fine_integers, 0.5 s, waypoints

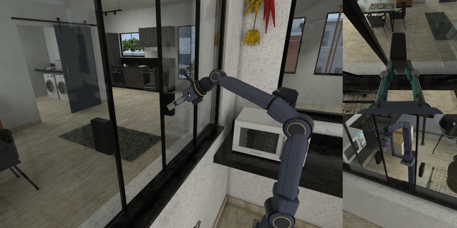R 559 -57 1447, 82 3 -57, 2 -100 -1, 28. Camera 166 632 1691, 47 -81 -34, -87 -50 -2
55946,-5710,144707,-27668,-235,-14373,2785

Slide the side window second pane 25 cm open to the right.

55948,-16122,144715,-27899,48,-14553,1803
